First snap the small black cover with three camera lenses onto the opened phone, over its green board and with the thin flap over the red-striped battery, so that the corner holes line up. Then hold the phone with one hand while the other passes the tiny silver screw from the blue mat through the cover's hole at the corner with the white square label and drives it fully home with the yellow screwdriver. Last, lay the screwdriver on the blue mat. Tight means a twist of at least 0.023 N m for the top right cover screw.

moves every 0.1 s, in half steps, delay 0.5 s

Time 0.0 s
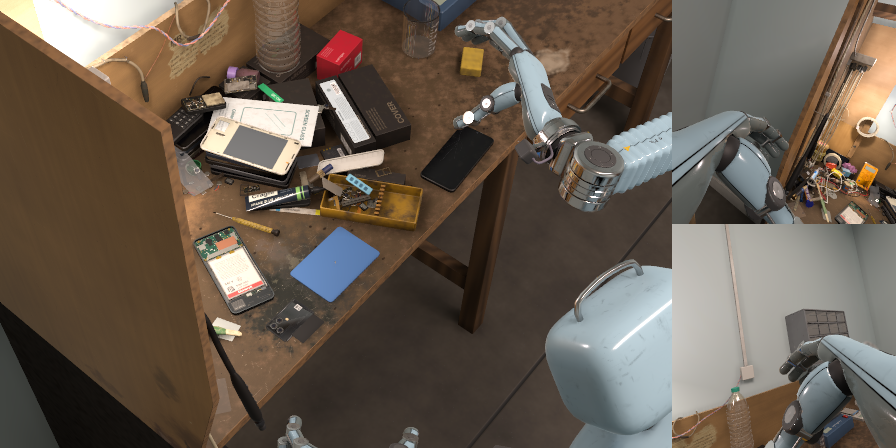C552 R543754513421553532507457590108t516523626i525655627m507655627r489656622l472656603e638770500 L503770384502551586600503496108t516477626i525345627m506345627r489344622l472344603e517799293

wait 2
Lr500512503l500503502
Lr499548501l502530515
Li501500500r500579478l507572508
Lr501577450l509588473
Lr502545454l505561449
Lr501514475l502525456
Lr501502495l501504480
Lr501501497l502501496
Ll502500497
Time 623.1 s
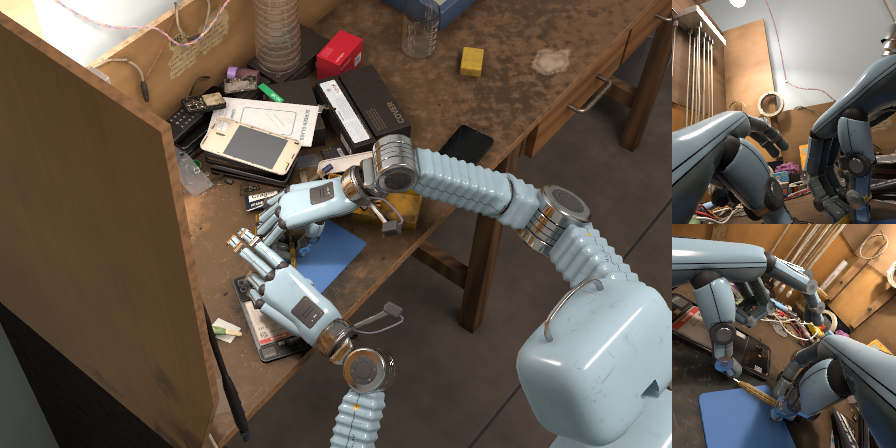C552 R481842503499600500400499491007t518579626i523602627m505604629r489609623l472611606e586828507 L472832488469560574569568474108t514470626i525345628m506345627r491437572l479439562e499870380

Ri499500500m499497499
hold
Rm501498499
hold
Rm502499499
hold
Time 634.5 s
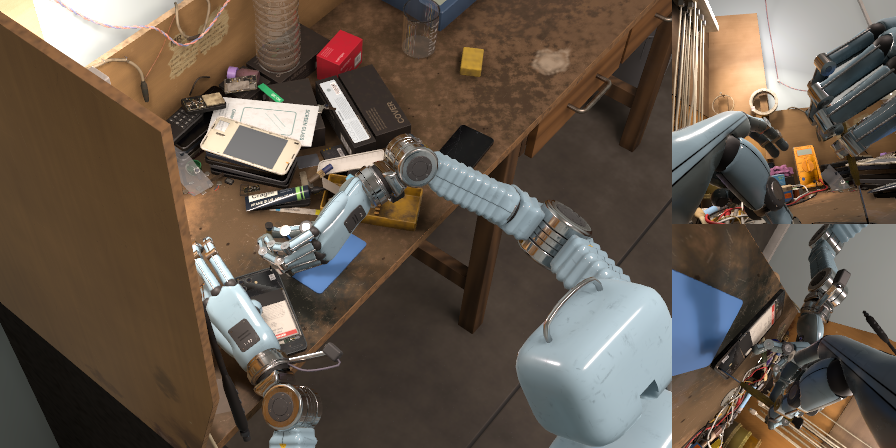C552 R475822493410523536469522408002t519579627i524598627m505596626r489609623l472611606e588837506 L457832481489559580560568458108t515470626i525345628m506345627r491437572l479439562e490861359

R500504500
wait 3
R499504499501508499500
R497504497501516499500
R497504497499518499500e515494507
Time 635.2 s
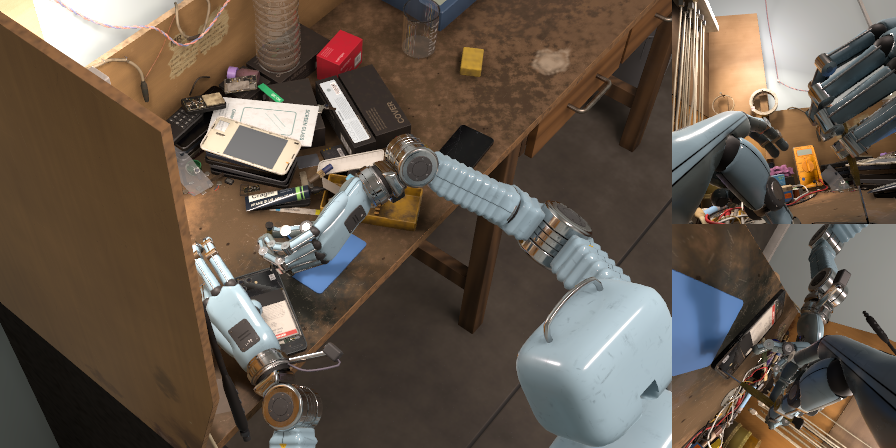C552 R475822493410523536469522408002t518579627i524598627m505596626r489609623l472611606e588837506 L457832481489559580560568458108t515470626i525345628m506345627r491437572l479439562e490861359

R497504494499518499500
R497504494500518500500
R499504496500516500500
R500504497500510500500
hold
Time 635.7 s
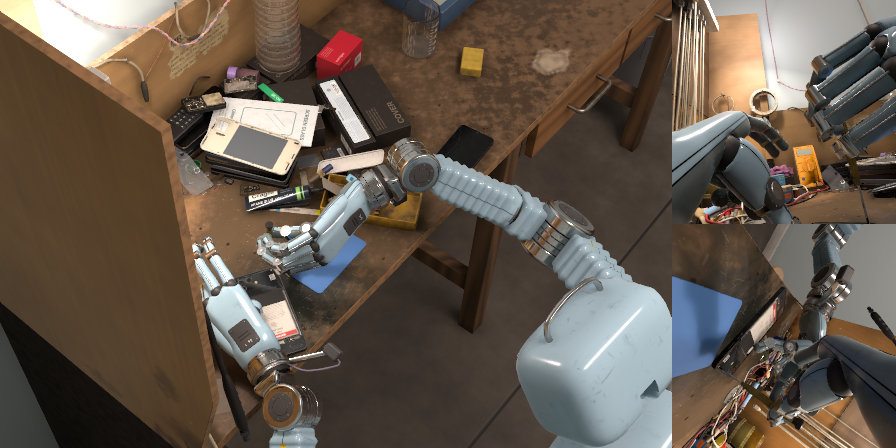C552 R474822493412523542463523410002t518578627i524598627m505596626r489609623l472611606e589837506 L457832481489559580560568458108t515469626i525345628m506345627r491437572l479439562e490861359

hold
hold
R497504500499508499500
R496504499499516499500
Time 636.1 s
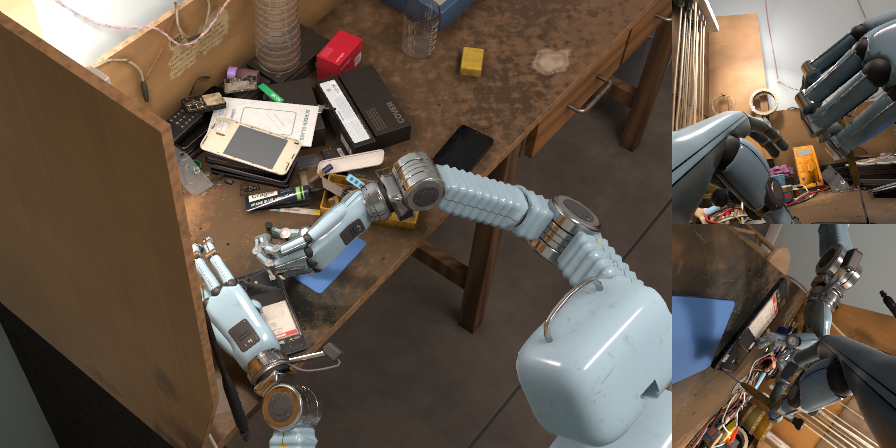C552 R474822492418523553452523415002t518578627i524598627m505596626r489609623l472611606e592836507 L457832481489559580560568458108t515469626i525345628m506345627r491437572l479439562e490861359

R496504496500518500500
R496504496500518500500
R496504496499518499500
R497502497499518499500e493494498
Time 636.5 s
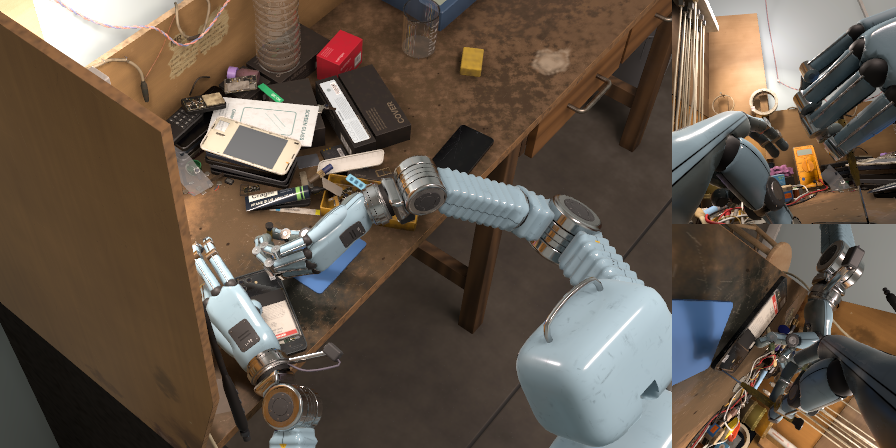C552 R474822492419523554450523416002t518578627i524598627m505596626r489609623l472611606e592836508 L457832481489559580560568458108t515469626i525345628m506345627r491437572l479439562e490861359

R499502499
R500502497500504500500
hold
hold
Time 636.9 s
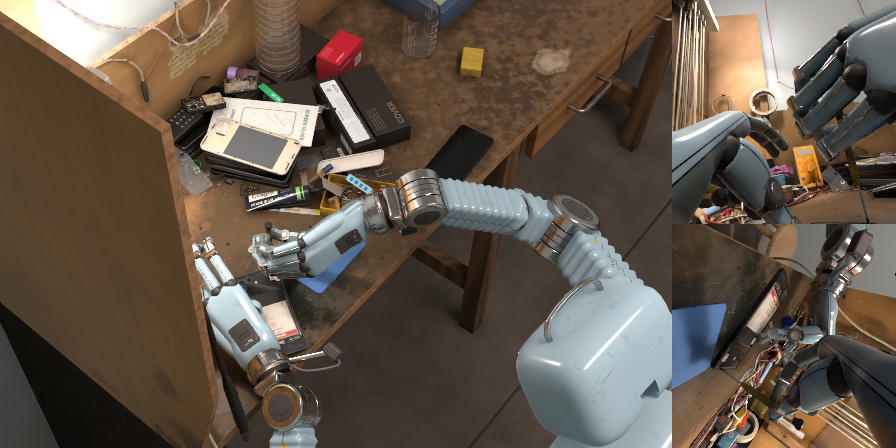C552 R474822492427523564440522423002t518578627i524598627m505596626r489609623l472611606e591835507 L457832481489559580560568458108t515469626i525345628m506345627r491437572l479439562e490861359

R497504500500508500500
R496504499500518500500
R494504494499522499500
R496502496499522499500
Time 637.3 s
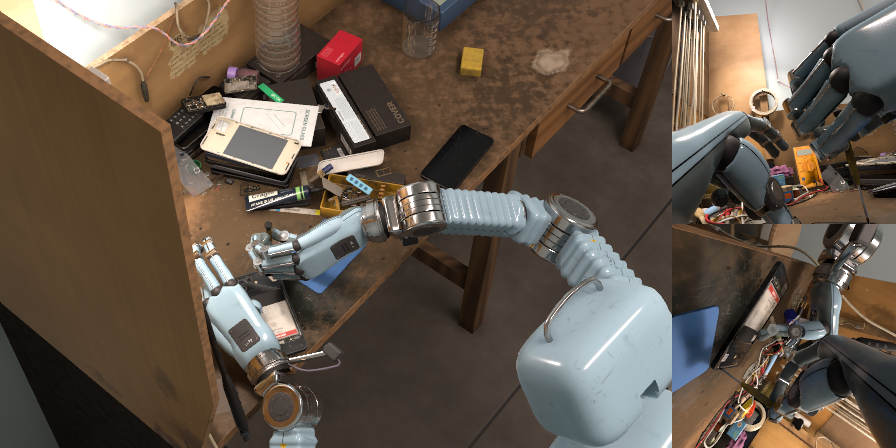C552 R474822492432523570434522428002t518578627i524598627m505596626r489609623l472611606e590834507 L457832481489559580560568458108t515469626i525345628m506345627r491437572l479439562e490861359

R494504497500520500500
R494502497500520500500
R497502497500514500500
hold
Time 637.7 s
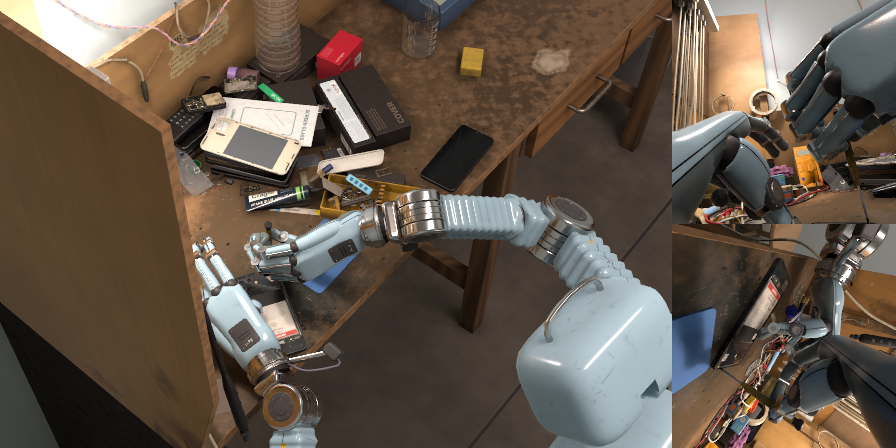C552 R473822492437523574429522433002t518578627i524598627m505596626r489609623l472611606e588835506 L457832481489559580560568458108t515469626i525345628m506345627r491437572l479439562e490861359

hold
hold
hold
R500504500
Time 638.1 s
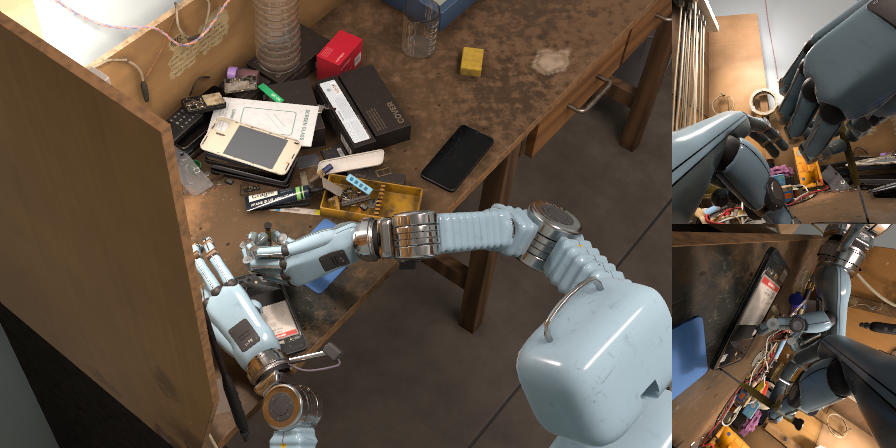C552 R473822491449523583420522445002t518578627i524598627m505595626r489609623l472611606e583835504 L457832481489559580560568458108t515469626i525345628m506345627r491437572l479439562e490861359

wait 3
R499506501
hold
hold
R499506499499508499500
R496506499499514499500
R494506497499518499500
R496504499499518499500
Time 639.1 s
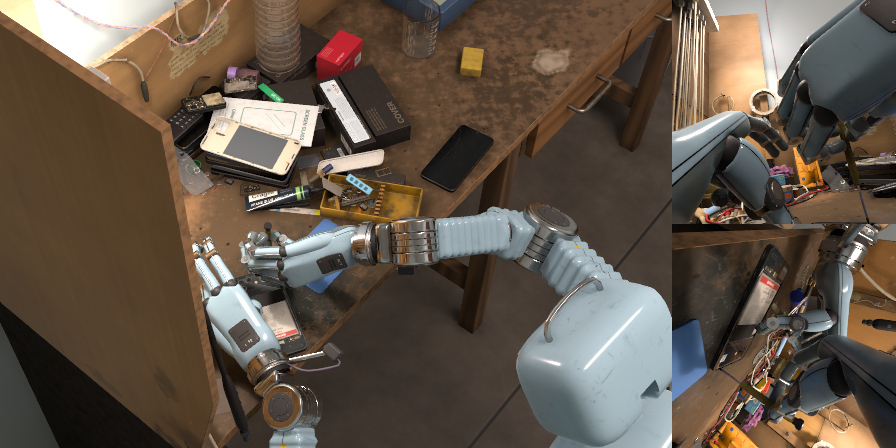C552 R473822491451523584418522447002t518578627i524598627m505595626r489609623l472611606e582836503 L457832481489559580560568458108t515469626i525345628m506345627r491437572l479439562e490861359

R494504500500518500500
R494504500500518500500
hold
R499504499499504499500i501501501m501505502
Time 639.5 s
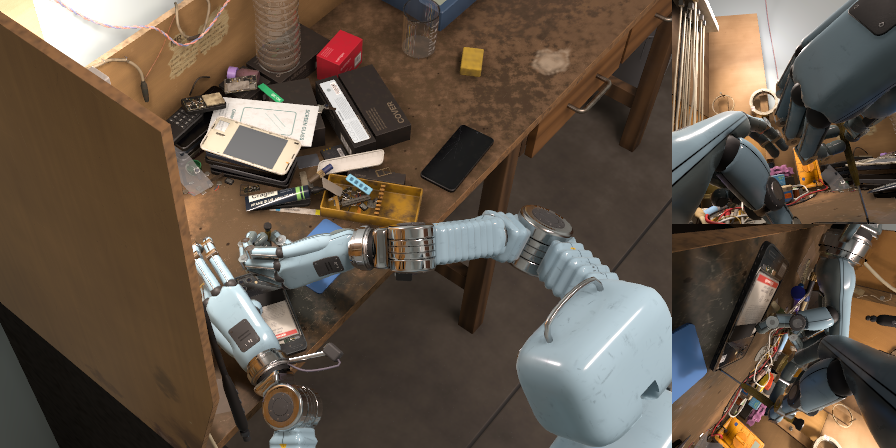C552 R473822491457523587415522452002t518578627i524598627m505595626r489609623l472611606e580836502 L457832481489559580560568458108t515469626i525345628m506345627r491437572l479439562e490861359

Ri501502501m502508503
R500502500i502503501m502509503
Ri500501500m501503501
Rm500497499
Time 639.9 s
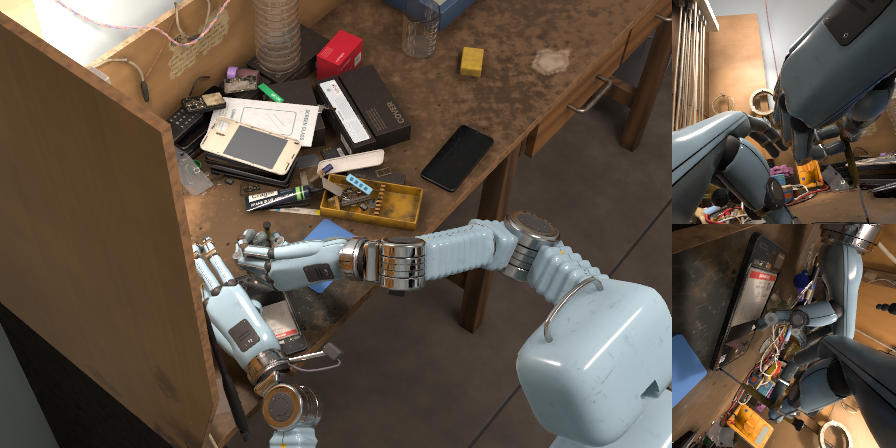C552 R472822491469523592409522464002t518578627i524598627m505595626r489609623l472611606e574835499 L457832481489559580560568458108t515469626i525345628m506345627r491437572l479439562e490861359

hold
Ri500499500
hold
Rm500499500
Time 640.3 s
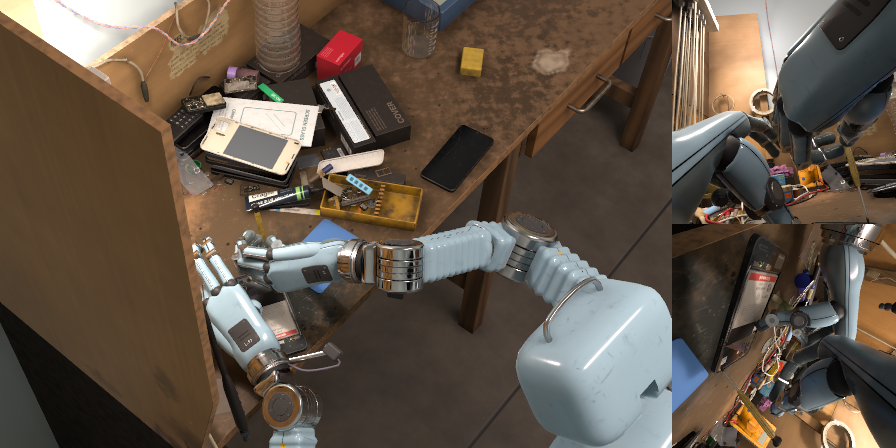C552 R472823491470524592409522464001t519584625i526600628m507603629r489609623l472611606e573835499 L457832481489559580560568458108t515469626i525345628m506345627r491437572l479439562e490861359

R501500501497500500500
R500500503493502498500
R500498508484504498500
R498496513475506497500
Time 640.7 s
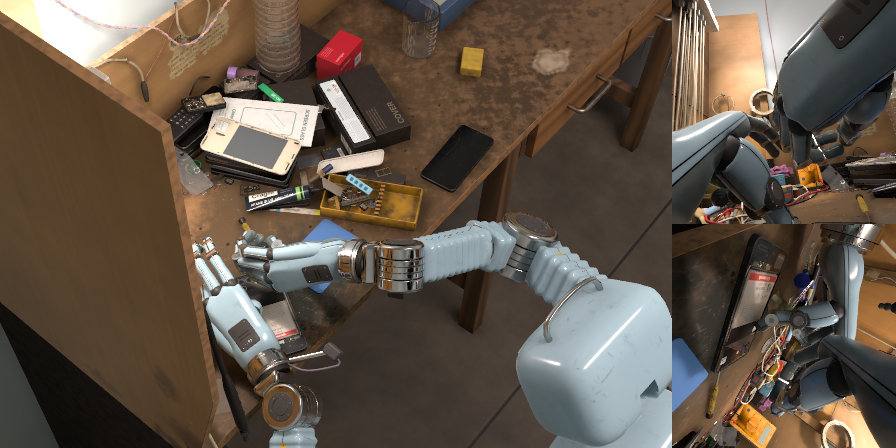C552 R472822491470524592409522464000t519585625i525599628m507600628r489609623l472611606e573835499 L457832481489559580560568458108t515469626i525345628m506345627r491437572l479439562e490861359

R500498517468506495500
R500498517466506494500
R498498518466508494500
R498498518465508495500
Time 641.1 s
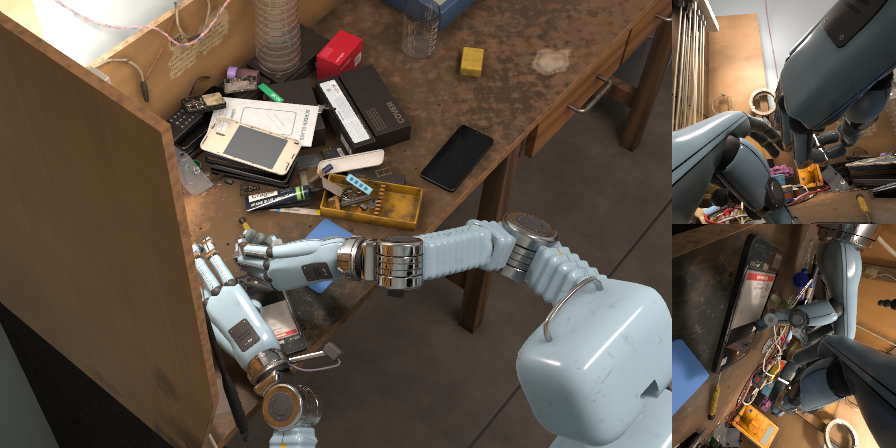C552 R472823492471528592409521464000t519585625i525599628m507599628r489609623l472611606e573835499 L457832481489559580560568458108t515469626i525345628m506345627r491437572l479439562e490861359

R500498520465508495500
R500498520466506494500
R498498518466506494500
R500498520466508497500
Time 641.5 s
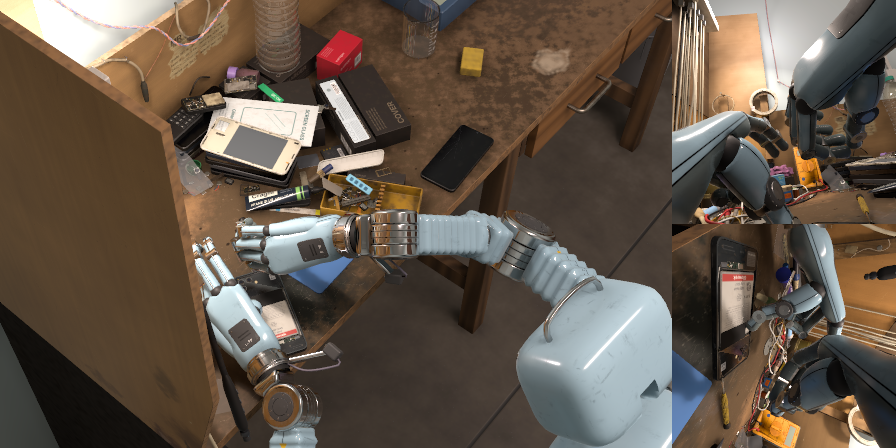C552 R472823495477550583408516464000t519585625i525599628m507599628r489609623l472611606e572833498 L457832481489559580560568458108t515469626i525345628m506345627r491437572l479439562e490861359

R498502521466508497500
R497506523466508494500
R495510521466508494500
R494514520468508495500
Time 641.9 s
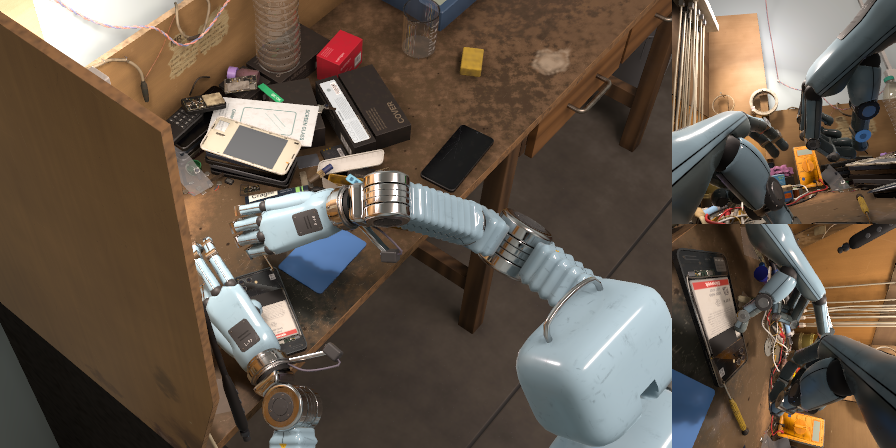C552 R472824499484572568407511466000t519585625i525599628m507599628r489609623l472611606e570831497 L457832481489559580560568458108t515469626i525345628m506345627r491437572l479439562e490861359

R493518521468508495500
R491520522466508494500
R491520522465508495500
R491520522466508497500
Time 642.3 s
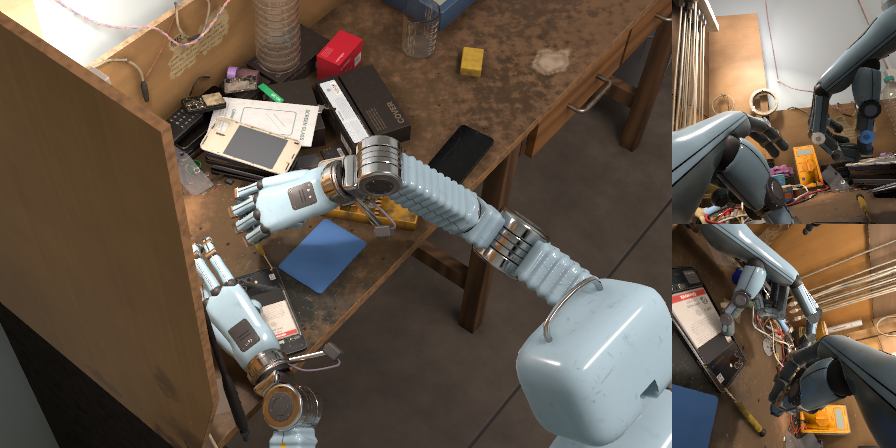C552 R472825502490588547405506469000t519585625i525599628m507599628r489609623l472611606e568829496 L457832481489559580560568458108t515469626i525345628m506345627r491437572l479439562e490861359

R494522523468508495500
R494522523468506495500
R494518520472506497500
R494514514480506497500
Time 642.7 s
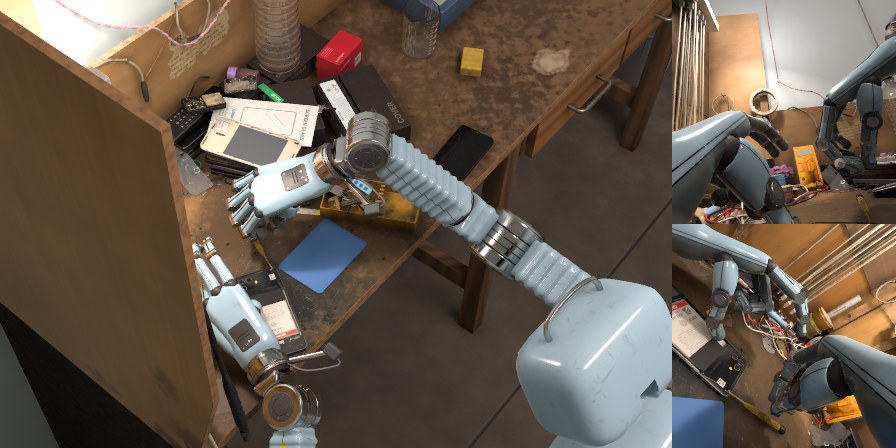C552 R471830506497597523404503474000t519585625i525599628m507599628r489609623l472611606e566827495 L457832481489559580560568458108t515469626i525345628m506345627r491437572l479439562e490861359

R496506507489504497500
R497502503496502499500
hold
R501500501
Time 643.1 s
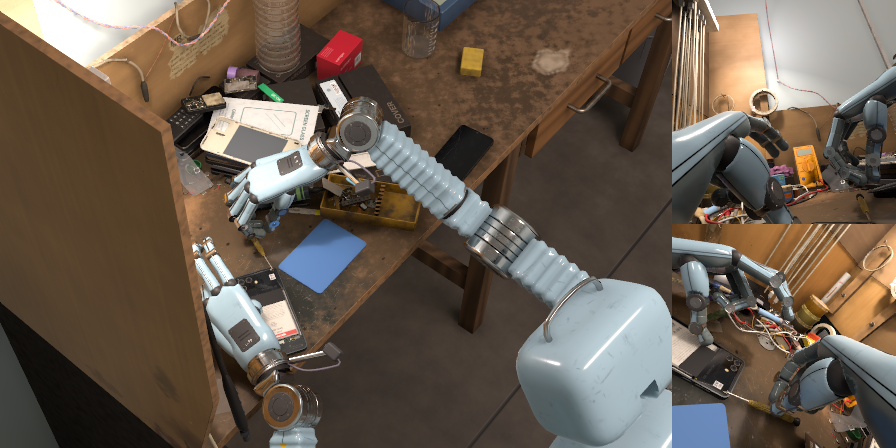C552 R469835510501600497402500478000t519585625i525599628m507599628r489609623l472611606e563824493 L457832481489559580560568458108t515469626i525345628m506345627r491437572l479439562e490861359

hold
hold
Rt499497501i499508501m499507500r500510501l501509499
Ri499510502m499509503l502506500
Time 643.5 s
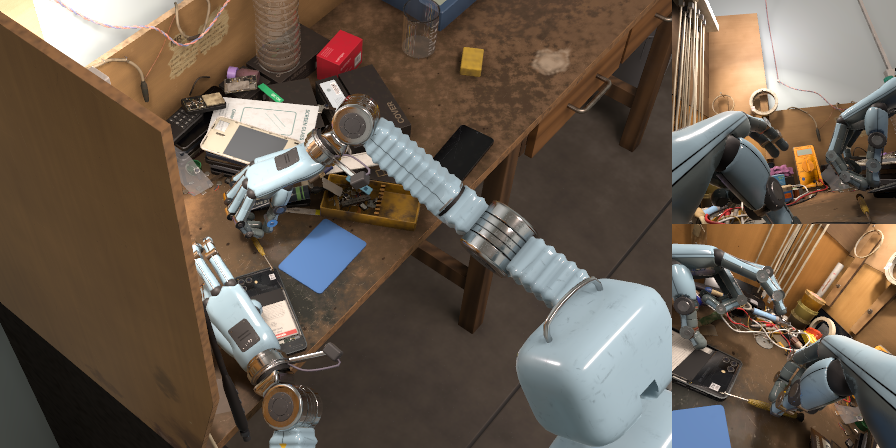C552 R469836511502599489402500480000t519585625i525599628m507599628r489609623l472611606e562820492 L457832481489559580560568458108t515469626i525345628m506345627r491437572l479439562e490861359

Ri499510502m499510503r500510501l504498502
Rt499497501i499510501m500510503r500510500l502502501
Rt499497501i499508500m500510502r500510500
Rt499497501i500508500m500510502r500510500l500506500
Rt499496501i500507499m500510501r500510499l500504500
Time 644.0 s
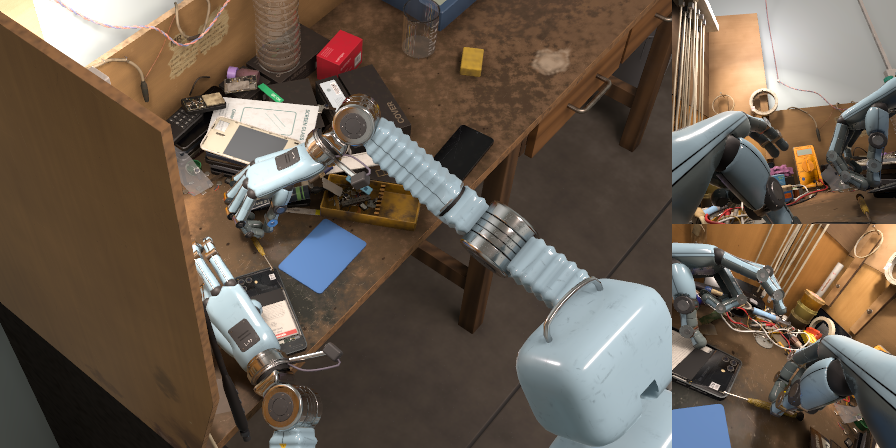C552 R469836511502599489402500480000t519584625i525600628m507600628r489610623l472613606e562820492 L457832481489559580560568458108t515469626i525345628m506345627r491437572l479439562e490861359

Rt499496501i501507499m500510501r500510499l500503501
Rt499496501i501507499m500511501r500508499l500503501
Rt499496501i501507498m500511500l500503501
Rt499496501m500511500l500503500
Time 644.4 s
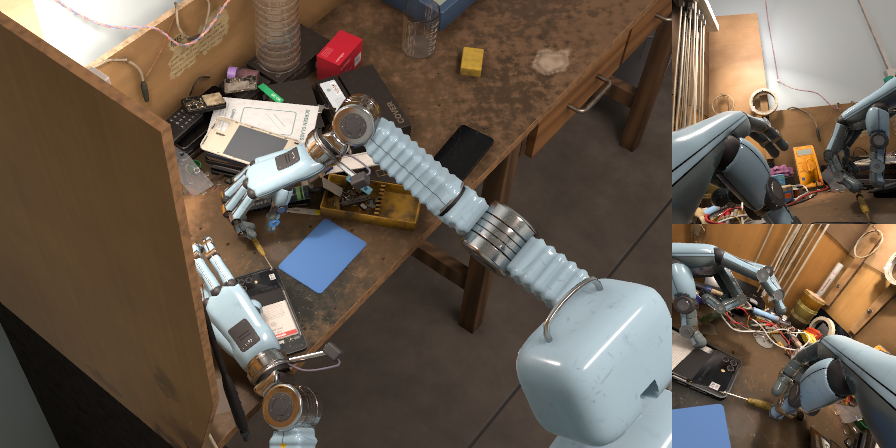C552 R469836511502599489402500480016t518581626i524614630m506613631r489625624l475617607e562820492 L457832481489559580560568458108t515469626i525345628m506345627r491437572l479439562e490861359

Rt499496501i500503499m500511499l499504500
Rt499495501m500511499
Rt499495501m500511499l500503500
R500502500t499495501m500511498l500503500
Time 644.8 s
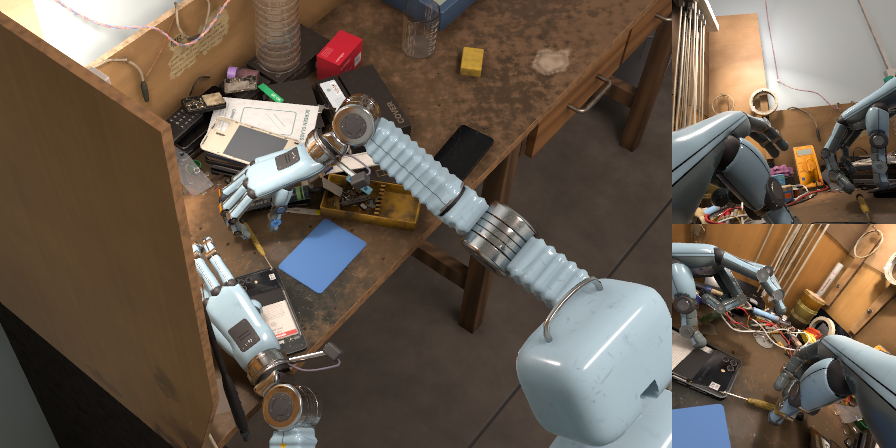C552 R469836511502599489402500480032t517576627i524622629m506626633r489637623l475622608e562820492 L457832481489559580560568458108t515469626i525345628m506345627r491437572l479439562e490861359

R500504500t499495501m500511498
R500504500t499495501m500511497l500502500
R500504500t499494501m500511497l500502500
R500504500t499495501m500511497l500502500
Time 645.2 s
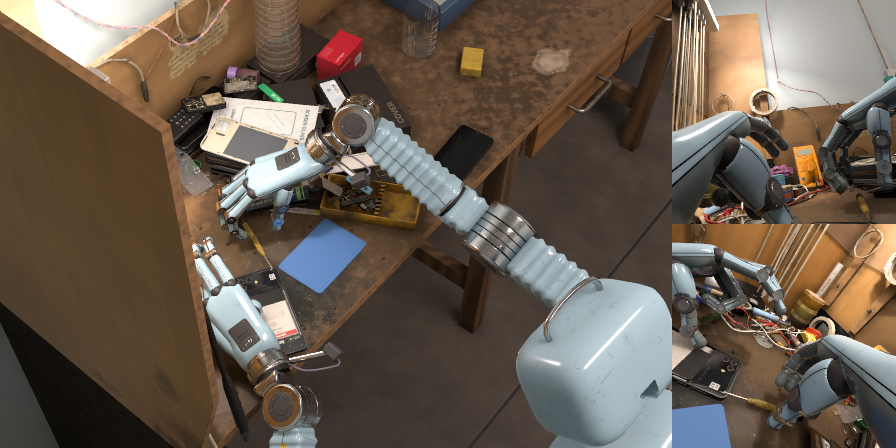C552 R469836511502599489402500480046t515571628i525627627m506640633r488638623l474626608e562820492 L457832481489559580560568458108t515469626i525345628m506345627r491437572l479439562e490861359

R500506500m500511496l500502500
R501506499t500496500m500510496l500502500
R501504499t500496500m500508497l499502500
R500504500m500506498l499502500
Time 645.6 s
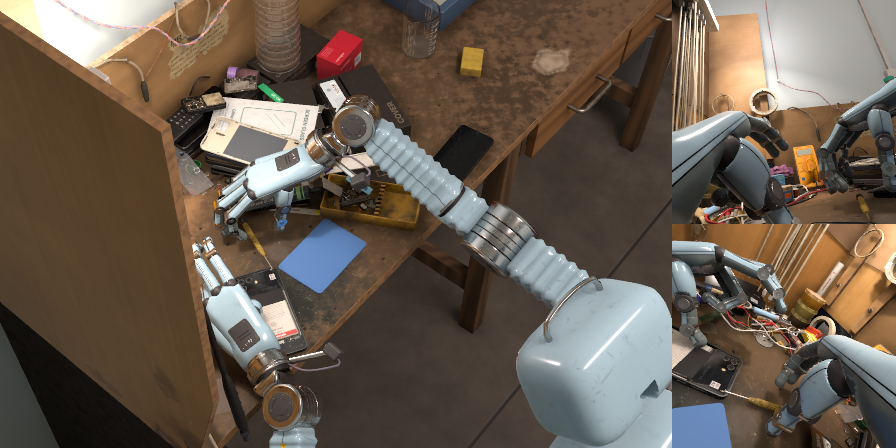C552 R469837511502599489402500480059t514565629i525627627m506654630r488638623l474629608e562821492 L457832481489559580560568458108t515469626i525345628m506345627r491437572l479439562e490861359

Rt499497500m500504499l500502500
R500502500m500504499l500502500
Rm500504500l500502500
Rm500504500l500502500
